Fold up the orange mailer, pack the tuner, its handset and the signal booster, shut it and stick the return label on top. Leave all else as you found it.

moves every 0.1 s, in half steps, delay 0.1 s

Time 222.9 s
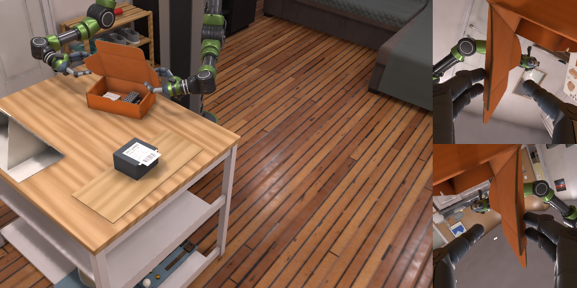C539 R376723647600504500502467594059t500461646i512536647m488538647e373703732 L444723627416505554450533420056t500537646i512465647m488461647e506704696

R516502488493526510500i500509499m500501500 L482500497489474495500i500488498m500499500
R518500488490528512500i500498501m500496501 L479500500487472494500i500499500m500502501
R520498489490528512500i500493501m500495500 L477498502487472496500i500505501m500503501
R519498491491526510500i500493501m500495500 L478498504487472496500i500507501m500503500
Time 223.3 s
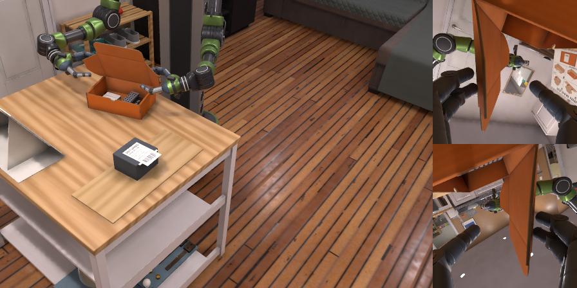C539 R379724644598510485517471594070t500458645i512547646m488544647e378707738 L441724626410511541463529412070t500542646i512453646m488457647e506707703

R519498493491526510500 L480498505486474498500m500504500
R518498495492522508500i500496500 L484498506488478499500i500504500
R518498497492516506500i500496500m500499500 L486498506490484499500i500504500
R513498497m500501500 L486500504i500504500m500501500
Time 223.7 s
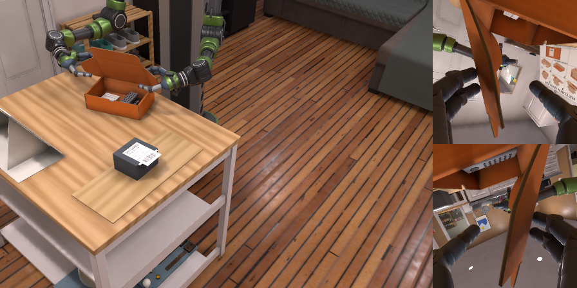C539 R382723643595515471532477592066t500458645i512542646m488540647e384710745 L438723626405515527476523406067t500542646i512457646m488460647e505711713

R505500495496504501500i500497500m500501500 L492500500496496501500i500504501m500499500
R489502495 L505502489
R474504495 L518502480i500505501
R460502501500502500500i500498501 L533502478500496500500i500505500
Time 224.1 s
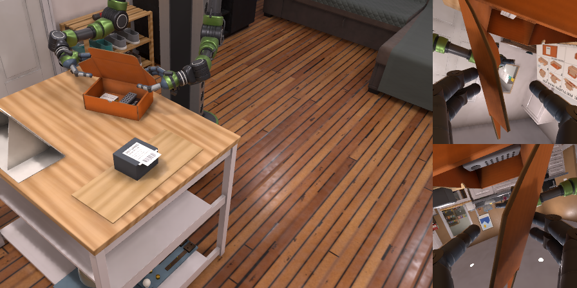C539 R382724642594515468534480592066t500458645i512541646m488541647e386711746 L437724625404515525479520404066t500542646i512457647m488460647e505711715

R454498508499504502500 L543500481
R453496518499506502500 L548496491499494498500
R455490535499506502500 L557490506498494499500
R463474581497506503500 L576474548496494501500
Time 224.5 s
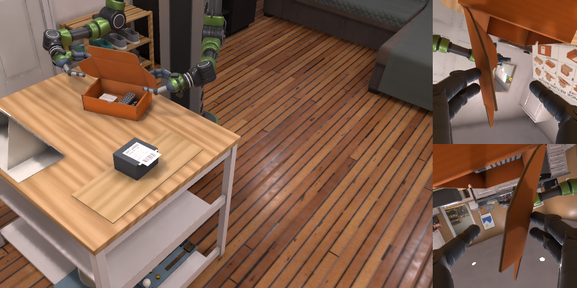C539 R374724643593515466536480591066t500458645i512541647m488541647e383710745 L444724622404516522481520404065t500542646i512461647m488459647e506711713

R471460625495506503500i500498499 L592460588493494502500i500499500
R489454628495508503500i500501499 L579454601494492500500i500498500
R505458601495508503500 L553458586494492498500
R510472555498506501500i500502500 L523472552498494499500i500498500
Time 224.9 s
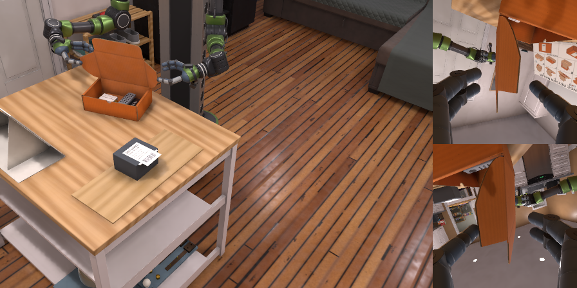C539 R370718660591516461541483589065t500458645i512539647m488541647e388713755 L457718634403516517486517403065t500542646i512461647m488459647e509714726

R506488523
hold
hold
hold
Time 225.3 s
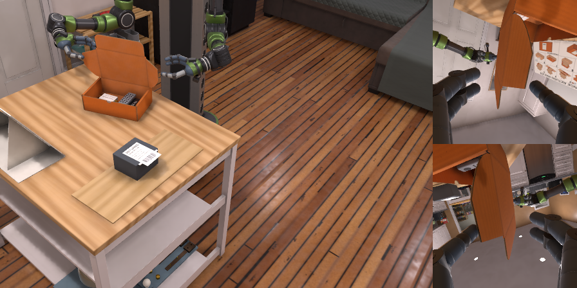C539 R371716665590516460543483589066t500458645i512541647m488541647e392714760 L459716638403517515488517402066t500542646i512459647m488459647e509715733

hold
hold
hold
hold
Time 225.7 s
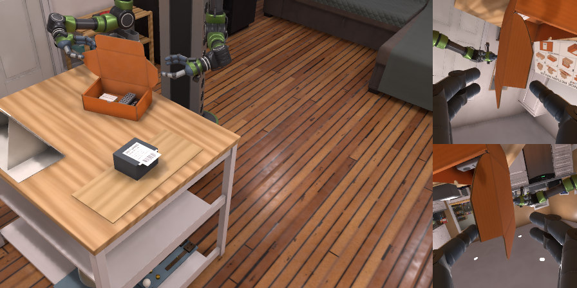C539 R371716665590516460543483589066t500457645i512541647m488541647e392714760 L459716639403516515488517402066t500542646i512459647m488459647e509715733

R501498502
hold
hold
Rt500501500
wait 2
R491498504i500495500m500495500 L506500502t500495500i500505500m500505500
R479498507t500500501 L508500500
R464498511t500500501i500495500m500495500 L513498497t500495500m500505500
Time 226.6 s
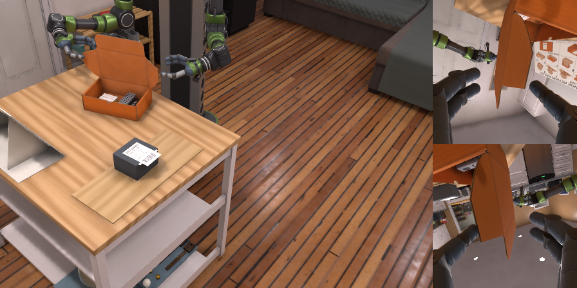C539 R371716665590516460543483589066t500458645i512540647m488541647e392714760 L459716639403516515488517402065t500542646i512460647m488460647e509715733

R455500512t500501500i500495500m500495500 L514498496t500495500i500505500m500505500
R463500506t500500499i500495500m500495500 L512500495t500495500i500505500m500505500
R480502498i500495500m500495500 L505502495t500495500i500505500m500505500
R494502492t500499500i500495500m500495500 L500504494t500495500i500506500m500505500
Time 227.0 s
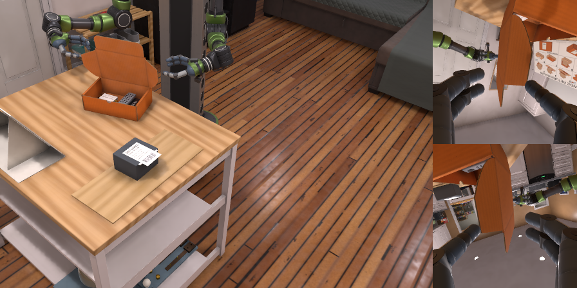C539 R364716666590516460543483589059t500458646i512534647m488534647e388714758 L461716638403516515488517402052t500535646i512466647m488466647e510715732

R499504489502500501500i500495500m500495500 L496504493500498500500t500495500i500506500m500505500
R500504485i500495500m500495500 L494506490t500495500i500506500m500505500
R500506484502498499500i500495500m500495500 L494506490502496499500t500495500i500506500m500505500
R499506483i500495500m500495500 L495506488t500495500i500506500m500505500
